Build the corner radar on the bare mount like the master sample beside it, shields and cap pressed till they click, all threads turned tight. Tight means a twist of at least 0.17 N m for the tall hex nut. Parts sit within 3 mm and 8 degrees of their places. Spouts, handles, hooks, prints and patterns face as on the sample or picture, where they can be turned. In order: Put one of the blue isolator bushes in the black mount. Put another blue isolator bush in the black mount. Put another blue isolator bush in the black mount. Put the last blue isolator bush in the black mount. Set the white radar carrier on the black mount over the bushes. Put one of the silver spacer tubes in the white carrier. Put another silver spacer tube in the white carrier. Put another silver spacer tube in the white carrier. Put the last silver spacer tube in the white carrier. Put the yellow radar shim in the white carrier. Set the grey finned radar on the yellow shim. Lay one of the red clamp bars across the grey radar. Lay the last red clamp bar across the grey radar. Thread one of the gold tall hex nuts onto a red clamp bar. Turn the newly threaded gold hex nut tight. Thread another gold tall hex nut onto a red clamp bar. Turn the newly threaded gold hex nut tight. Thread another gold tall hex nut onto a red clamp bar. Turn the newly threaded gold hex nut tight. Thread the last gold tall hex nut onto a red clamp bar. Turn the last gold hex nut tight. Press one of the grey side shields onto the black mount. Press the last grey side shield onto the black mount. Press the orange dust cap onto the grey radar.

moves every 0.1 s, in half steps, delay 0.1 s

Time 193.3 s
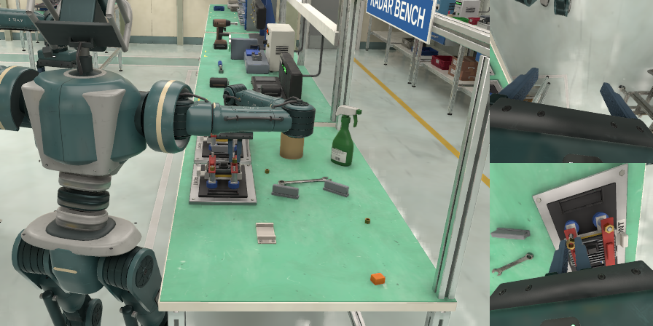C522 R496662642500600500400500500013e536604578 L357615660500600499403500523110e293555621

hold
R501508502
R501518502
R501522502
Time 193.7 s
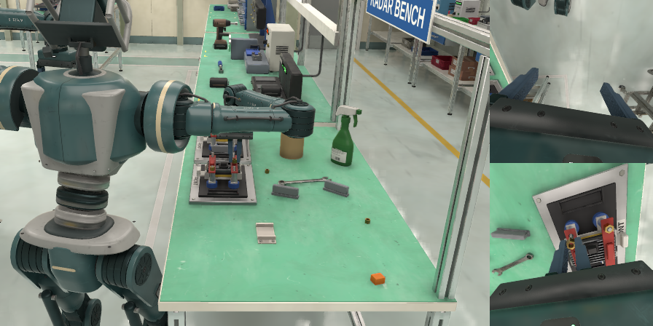C522 R496663643500600500400500500013e536605578 L357615660500600499403500523110e293555621

R501520502
R501518502
R500516500
R500510500
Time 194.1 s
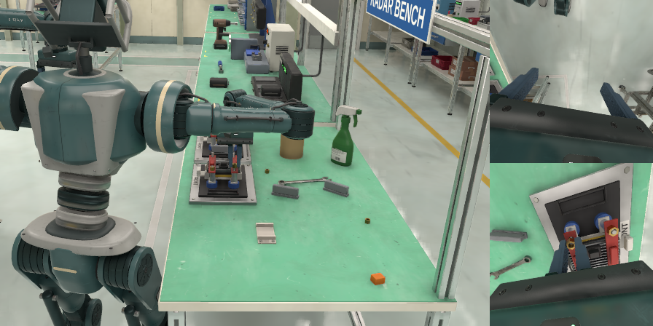C522 R496667643500600500400500500013e536606578 L357615660500600499403500523110e293555621

hold
R502500499
hold
R502500499500508500500
R502500499500546500500
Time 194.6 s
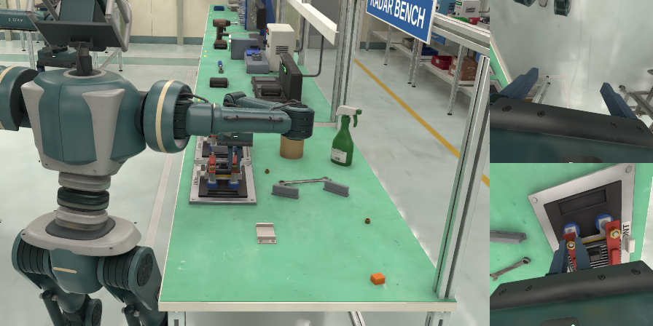C522 R496668643500600500400500500013e536606578 L357615660500600499403500523110e293555621

R502500499500588500500
R502500499500610500500
R502500499500614500500
R502500499503614501500
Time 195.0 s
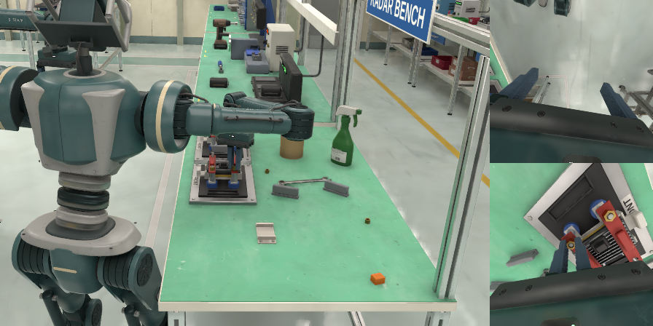C522 R496668643500600500419500559013e536607578 L357615660500600499403500523110e293555621

R502500499503616501500e499498498
R502500499500614500500
R502500499500616500500
R502500499502614499500
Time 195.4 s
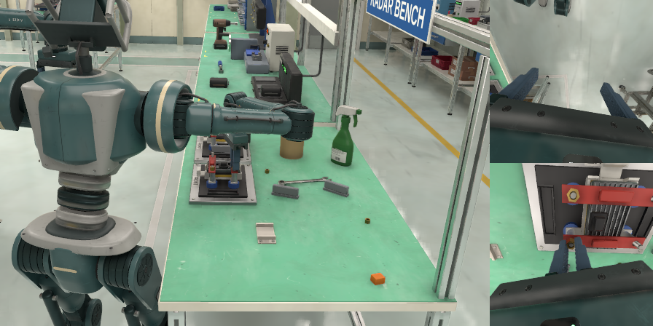C522 R496668643500600500490500600013e536607578 L357615660500600499403500523110e293555621

R502500499502614499500
R500500500502614499500e503494497
R500500500502614499500
R500500500502614499500
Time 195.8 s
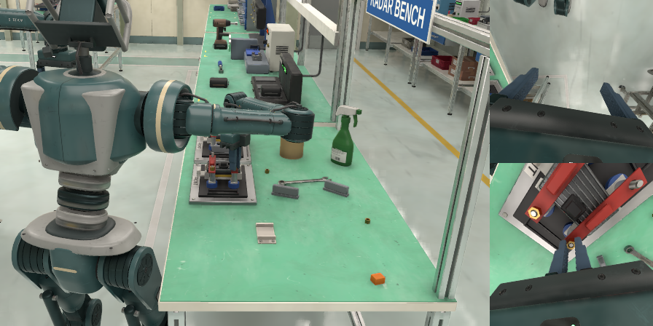C522 R496668642500600500567500574013e536607578 L357615660500600499403500523110e294555621

R500500500502614499500
R500500500502612499500
R500500500502614499500
R500500500502614499500
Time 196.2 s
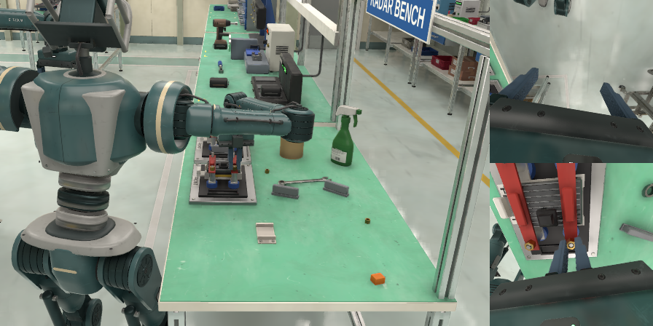C522 R496668642499600500600501500013e536608578 L357615660500600499403500523110e294555621

R501500502501614497500
R501500502501616497500e501494502
R501500502502614499500
R501500502502612499500
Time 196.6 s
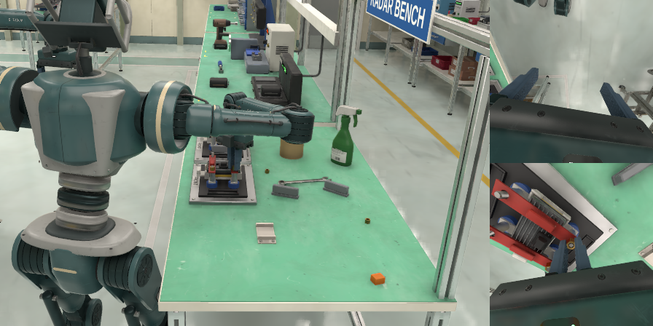C522 R495669642500600500567500426013e536608578 L357615660500600499403500523110e294555621

R501500502502614499500
R503500501502616499500
R503500501502616499500
R503500501502616499500
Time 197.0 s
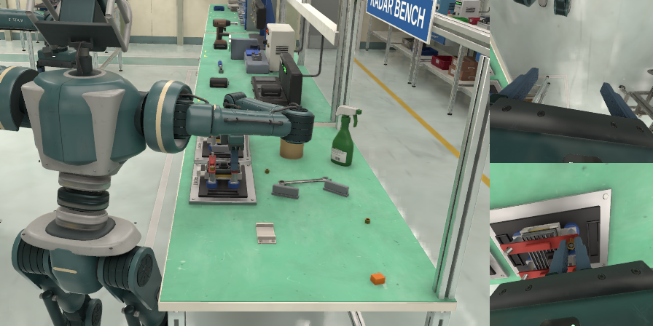C522 R495669643500600500491500400013e536609578 L357615660500600499403500523110e293555621

R503500501502608499500
R503500501501568497500
hold
hold
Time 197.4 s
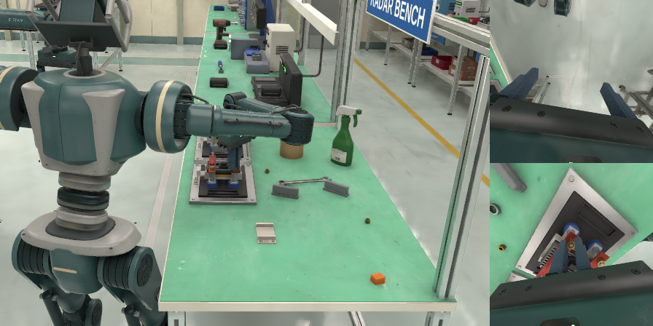C522 R495669643500600500435500424013e536610578 L357615660500600499403500523110e294555621

hold
R503500501500500500510
hold
hold
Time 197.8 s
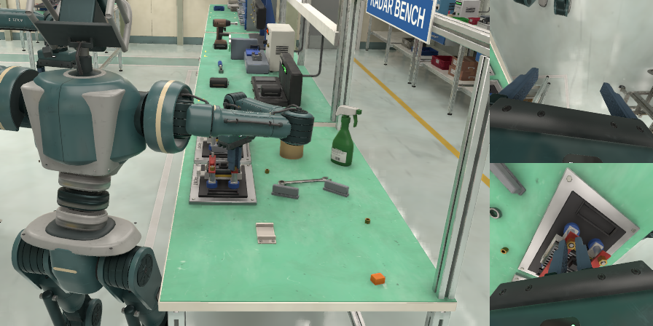C522 R496669643499600500434500425023e536610578 L357615660500600499403500523110e294555621

hold
R499500498499474498500
R499500498499428498500e501492502
R499500498500394500500
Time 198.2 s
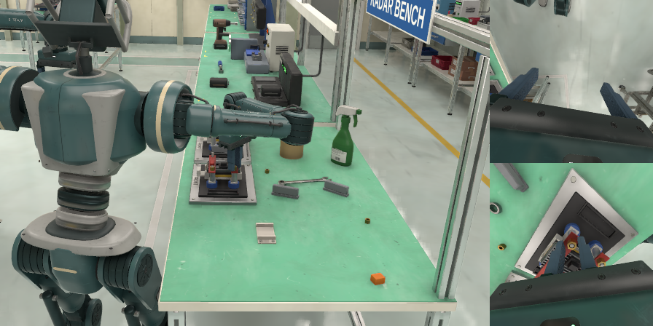C522 R496669643500600500454500411023e536609578 L357615660500600499403500523110e294555621

R499500498500382500500
R499500498500380500500
R500500500500380500500
R500500500500380500500
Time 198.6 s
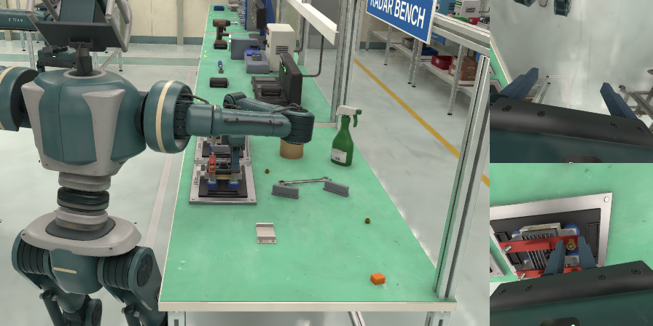C522 R496669642500600500537500407023e536609578 L357615660500600499403500523110e294555621

R500500500500380500500e499492503
R500500500499382498500
R502500499499380498500
R501500497498380501500
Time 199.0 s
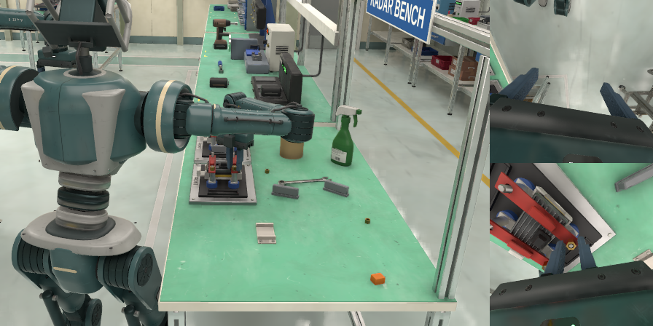C522 R496669642501600500595500469023e536608578 L357615660500600499403500523110e294555621

R502500499498380501500
R502500499500380500500
R500500500500380500500
R501500502500380500500e501490502
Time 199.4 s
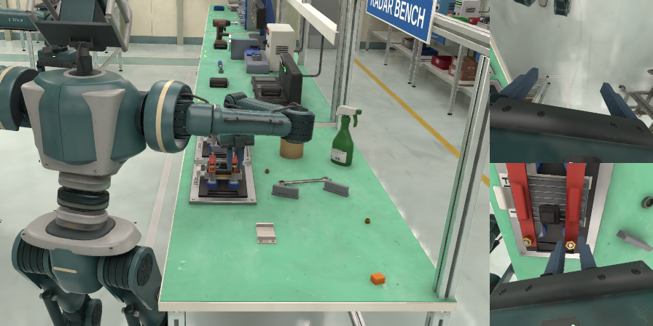C522 R496669642500600500585500553023e536608577 L357615660500600499403500523110e293555621

R501500502499382498500
R501498502499380498500
R500500500498380501500
R500502500498382501500
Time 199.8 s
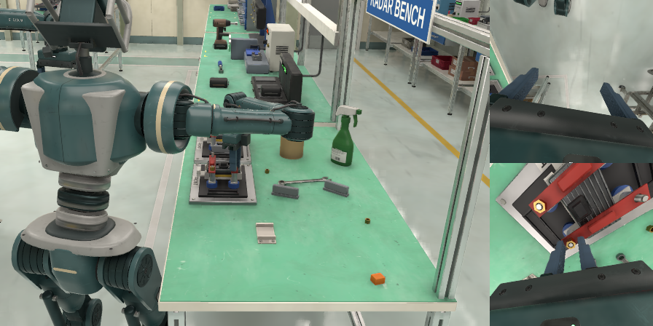C522 R496668642500600500513500599023e536607578 L357615660500600499403500523110e294555621

R501500502500382500500
R499500503500382500500
R498500501500382500500
R498500501499382498500e501492502
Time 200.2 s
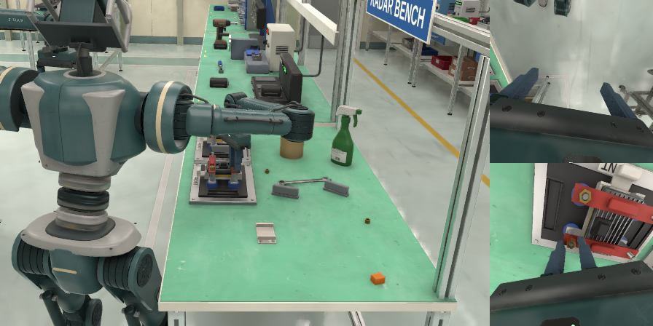C522 R496669643500600500433500574023e536607578 L357615660500600499403500523110e294555621

R500500500499380498500
R498500501498406501500
R500500500498454501500
hold
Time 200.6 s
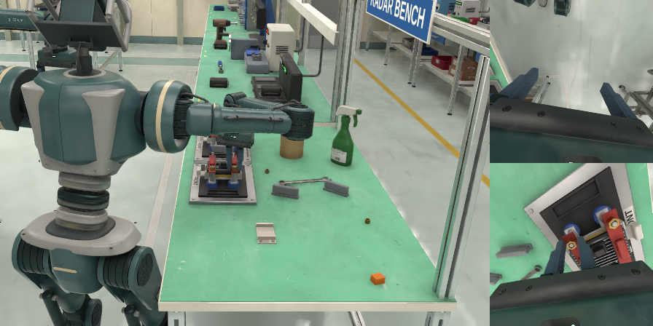C522 R496669643500600500402500519023e536606578 L357615660500600499403500523110e293555621

hold
hold
R500500500500500500477
hold
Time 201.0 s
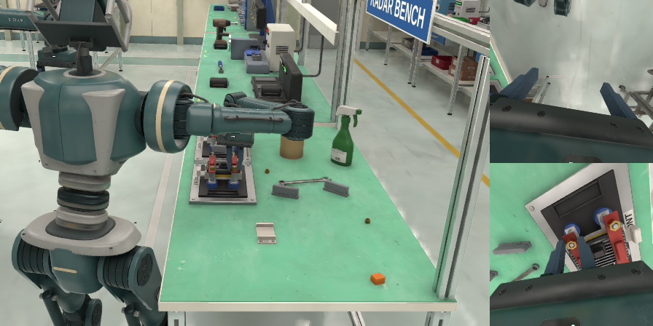C522 R496669643500600500402500519017e536606578 L357615660500600499403500523110e293555621

hold
hold
R502500499500526500500
R503500501502574499500
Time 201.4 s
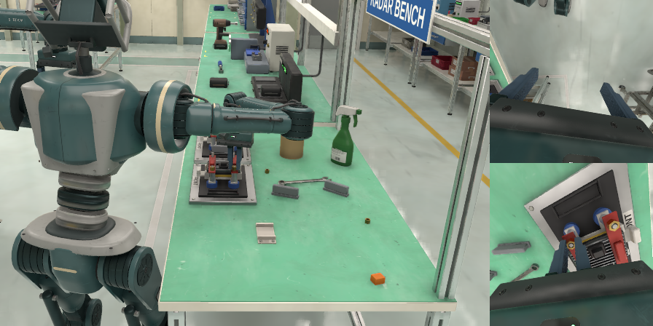C522 R496669643500600500403500525013e536606578 L357615660500600499403500523110e293555621

R502500499502608499500
R502500499502618499500
R502500499502618499500e501496497
R502500499502618499500
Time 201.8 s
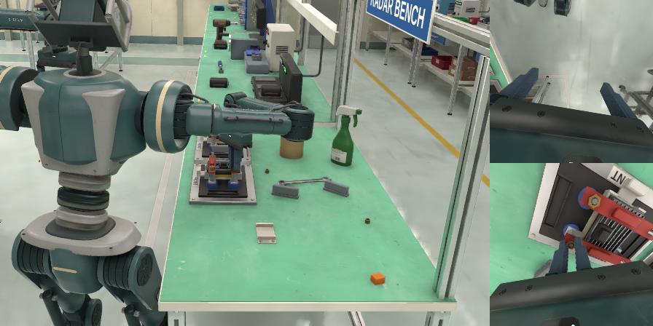C522 R496669643500600500453500588013e536607578 L357615660500600499403500523110e293555621

R502500499502620499500
R502500499502620499500
R502500499502618499500
R502500499502620499500
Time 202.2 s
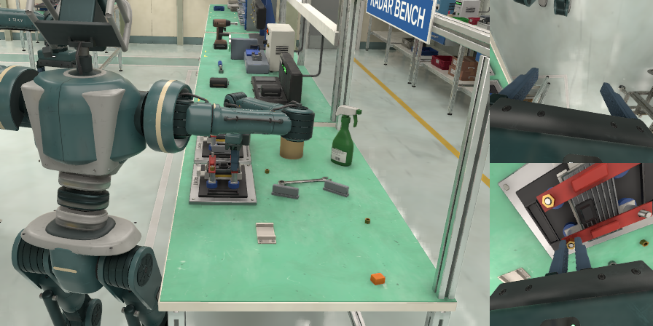C522 R496669642500600500537500593013e536607578 L357615660500600499403500523110e293555621

R502500499502620499500
R502500499502620499500e501496497
R502500499502620499500
R502500499502620499500
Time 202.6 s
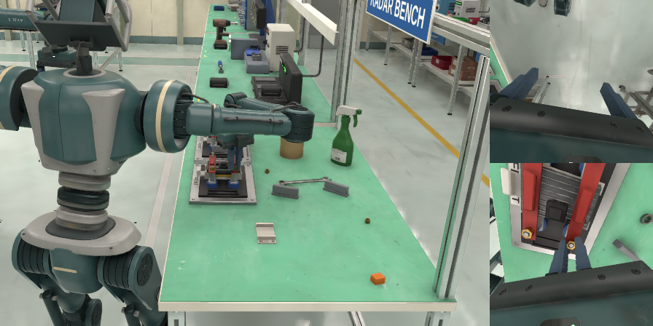C522 R496669642500600500595501532013e536607578 L357615660500600499403500523110e293555621

R500500500502622499500
R500500500502622499500
R500500500501618497500
R501500502501620497500e501498502
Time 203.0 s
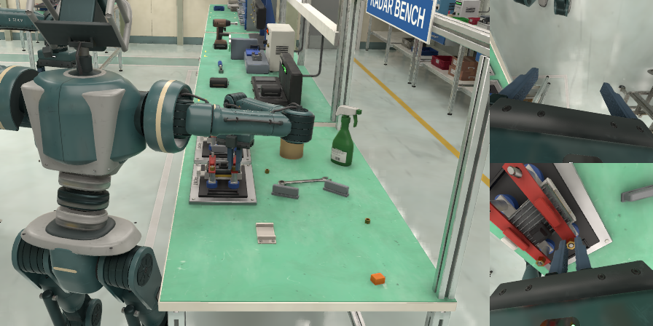C522 R496669642500600500585500448013e536609578 L357615660500600499403500523110e293555621

R503500501502620499500
R503500501502620499500
R503500501500620500500
R503500501500618500500
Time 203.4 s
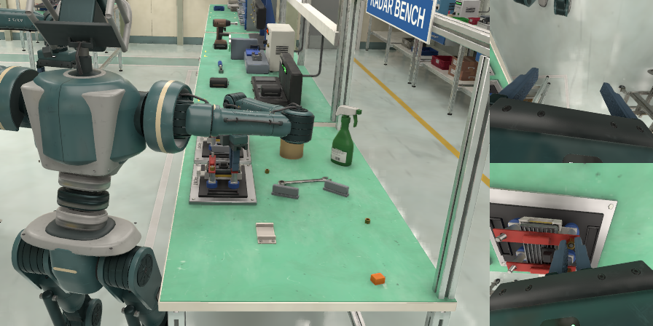C522 R495669642500600500515500401013e536609578 L357615660500600499403500523110e293555621

R503500501502620499500e499496503
R503500501502620499500
R503500501500592500500
R503500501500546500500
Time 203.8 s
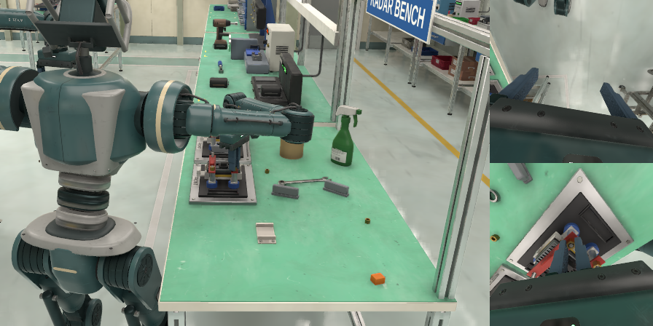C522 R495669643500600500439500421013e536609578 L357615660500600499403500523110e294555621

hold
hold
R503500501500500500510
hold
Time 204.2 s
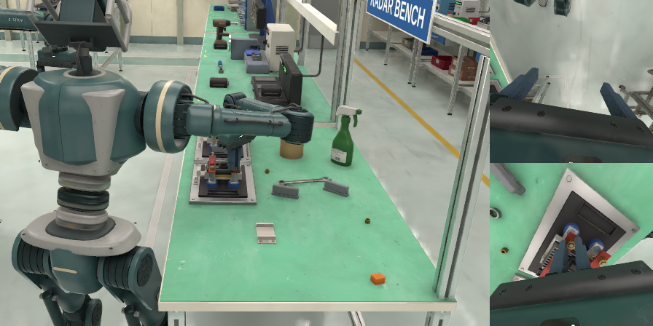C522 R495669643500600500434500425014e536609578 L357615660500600499403500523110e294555621

hold
hold
R499500498500492500500
R499500498500450500500
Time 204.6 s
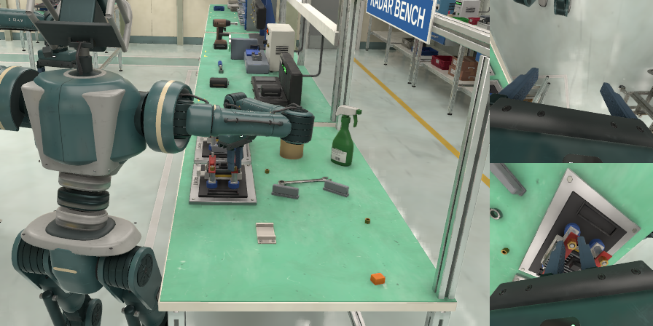C522 R496669643500600500435500424023e536609578 L357615660500600499403500523110e294555621

R499500498500406500500
R500500500499386498500
R499500498499380498500
R499500498500380500500
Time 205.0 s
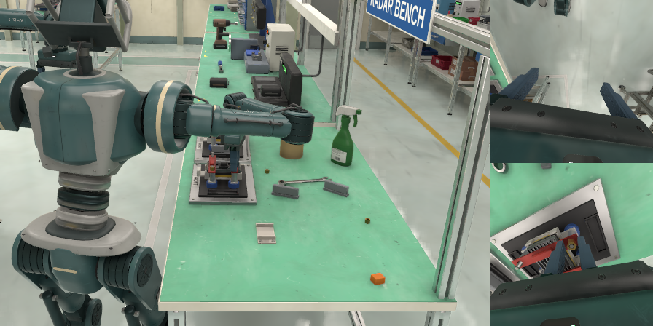C522 R496669643500600500506500400023e536609578 L357615660500600499403500523110e294555621

R499500498500382500500e500492500
R500500500500380500500
R500500500500382500500
R502502499497382499500
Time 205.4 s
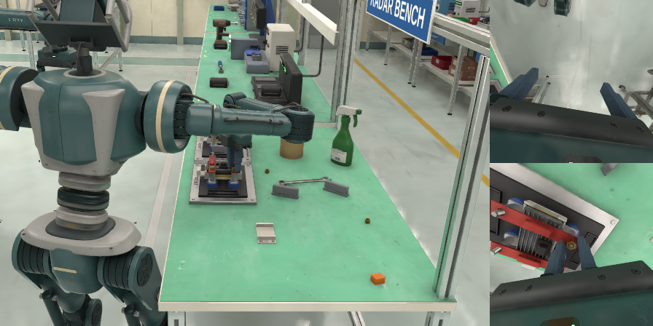C522 R496669642500600500580500439023e536608578 L357615660500600499403500523110e293555621

R502500499499380498500
R502500499500382500500
R502500499500380500500e501492497
R500500500498378501500
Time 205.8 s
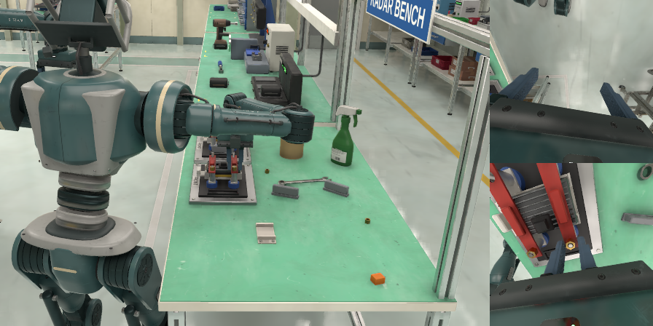C522 R496669642500600500597500523023e536608577 L357615660500600499403500523110e293555621

R501500502498382501500
R501500502500382500500
R500500500500380500500
R500500500500380500500
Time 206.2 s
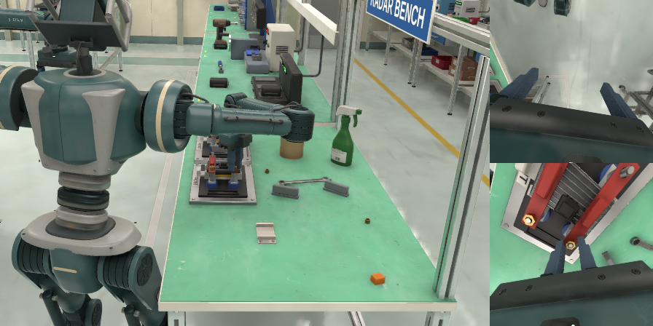C522 R496669642500600500545500589023e536607577 L357615660500600499403500523110e293555621

R501500502500382500500
R501500502499382498500e500492504
R501500502499378498500
R498498501500380500500
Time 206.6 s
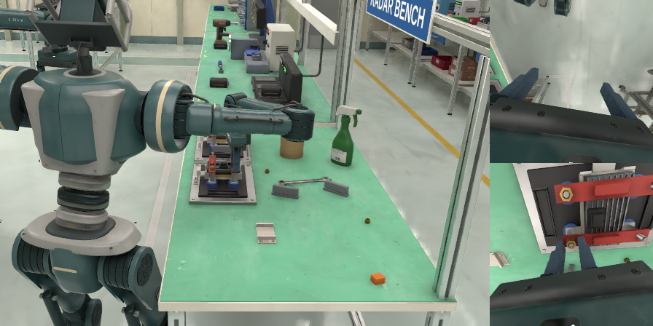C522 R496669643501600500461500592023e536607578 L357615660500600499403500523110e293555621

R498500501498380501500
R498500501498382501500
R498500501500388500500
R500500500500430500500
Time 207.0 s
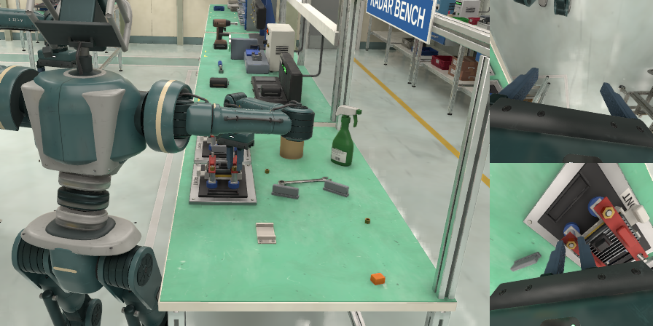C522 R496669643500600500405500531023e536607578 L357615660500600499403500523110e293555621

R500500500500472500500
hold
hold
R500500500500500500477
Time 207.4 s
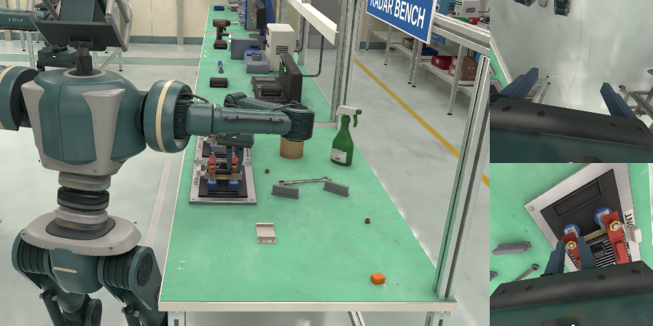C522 R496669643500600500402500519023e536607578 L357615660500600499403500523110e293555621

hold
hold
hold
R502500499499510498500
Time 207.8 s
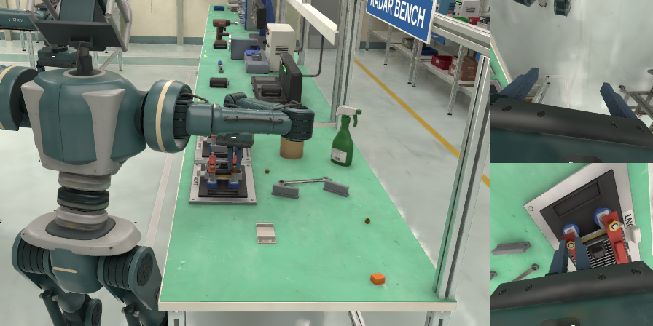C522 R496669643500600500402500519013e536607578 L357615660500600499403500523110e293555621

R502500499500550500500e499496503
R502500499500592500500
R504500498500614500500
R504500498500618500500
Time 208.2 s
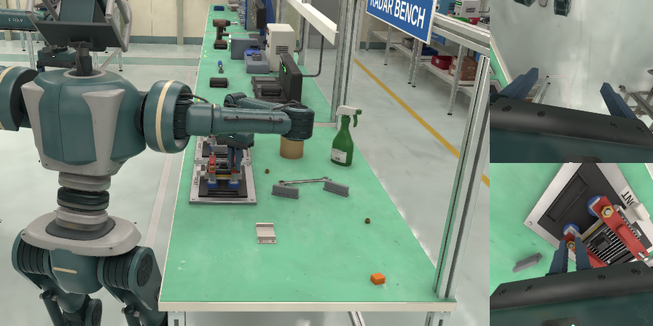C522 R496669643500600500427500568013e536607578 L357615660500600499403500523110e293555621

R502500499500620500500
R502500499500620500500e501498497
R502500499502620499500
R502500499502620499500
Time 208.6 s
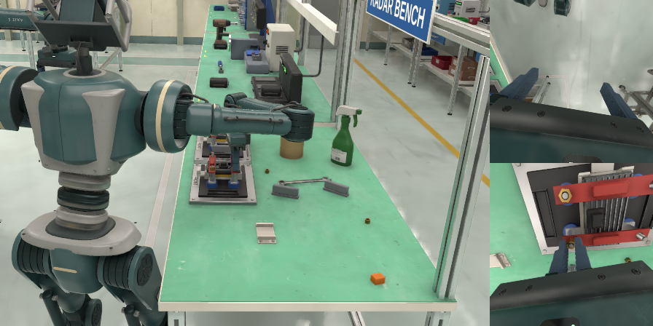C522 R496669642500600500505500600013e536607578 L357615660500600499403500523110e293554621

R502500499502622499500
R502500499502622499500
R502500499502618499500e501498497
R502500499502620499500
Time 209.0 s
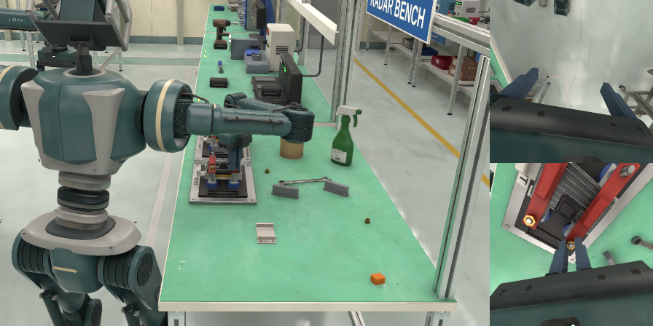C522 R496669642500600500580500560013e536608578 L357615660500600499403500523110e293555621

R502500499502620499500
R502500499502620499500
R500500500502620499500
R500500500502620499500e499496503
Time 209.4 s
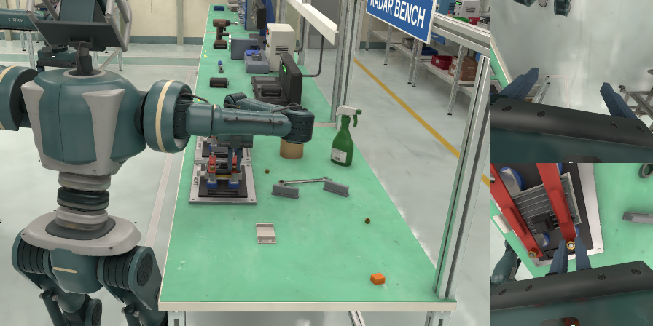C522 R496669642499600500597500477013e536608578 L357615660500600499403500523110e293555621

R501500502501618497500
R503500501501618497500
R503500501502618499500
R503500501502620499500
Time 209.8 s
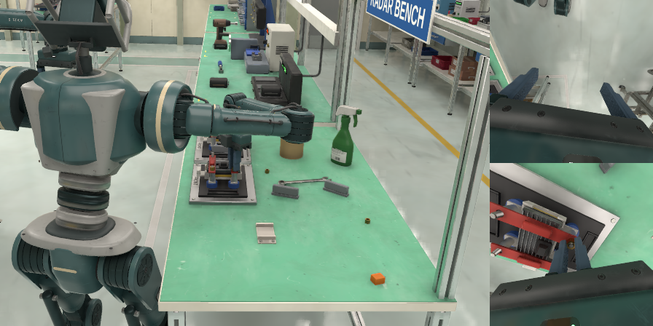C522 R495669642499600500546500411013e536608578 L357615660500600499403500523110e293555621

R503500501501620497500
R503500501501620497500
R503500501502620499500e499496503
R503500501502612499500
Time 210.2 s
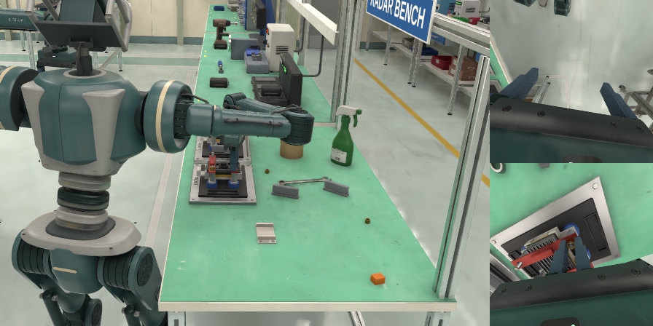C522 R495669643500600500461500408013e536609578 L357615660500600499403500523110e294555621

R503500501502570499500
R503500501500526500500
hold
hold
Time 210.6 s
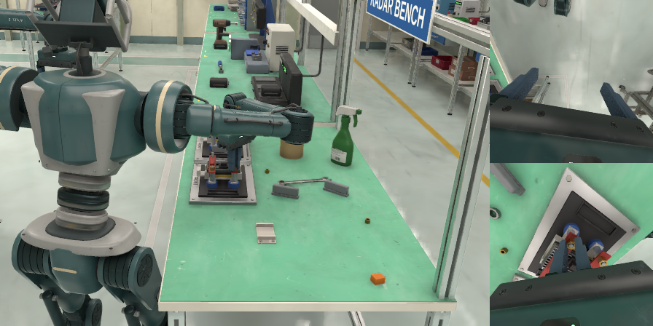C522 R495669643500600500434500425013e536609578 L357615660500600499403500523110e294555621

R502500499499500498510
hold
R502500499500498500500
hold
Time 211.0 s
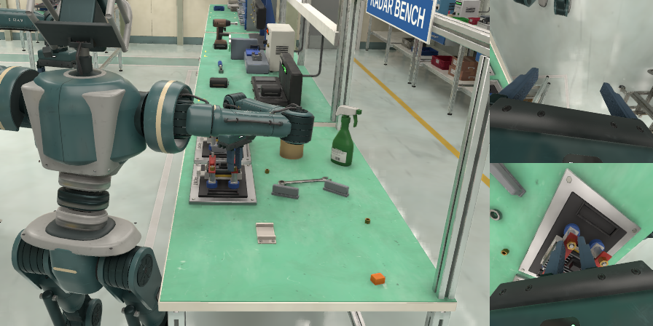C522 R496669643500600500434500425023e536609578 L357615660500600499403500523110e294555621

R500500500500492500500
R498500501500454500500
R498500501500410500500
R499500498500390500500
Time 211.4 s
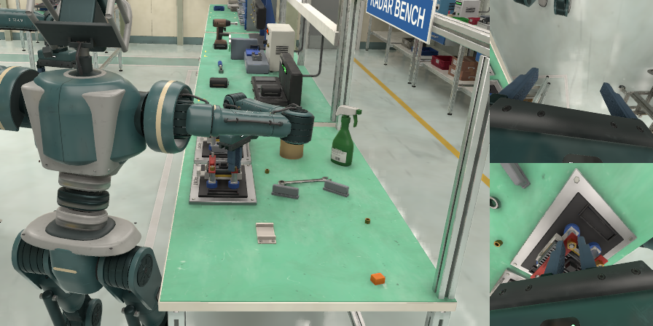C522 R496669643500600500461500408023e536609578 L357615660500600499403500523110e294555621

R499500498500384500500
R501500497500386500500
R502500499500386500500e500492500
R500500500499386498500
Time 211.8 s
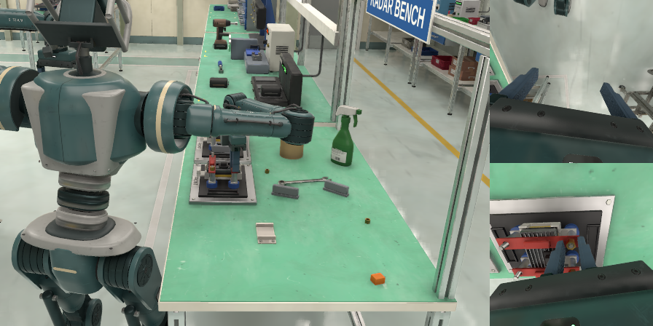C522 R496669642500600500543500410023e536609578 L357615660500600499403500523110e294555621

R500500500499386498500
R499502498498384501500
R502500499498394501500
R502500499500432500500
